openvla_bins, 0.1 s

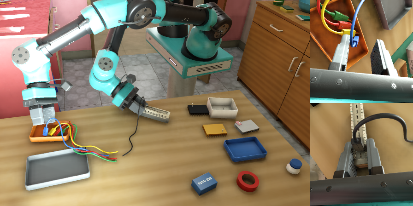R -49 19 984, 79 61 7, -36 55 -76, 20. L -356 56 848, 17 98 -2, -36 4 -93, 38. Camera 639, 6 -80 -60

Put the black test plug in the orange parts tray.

128 128 128 128 128 128 0 130 114 122 128 131 128 113
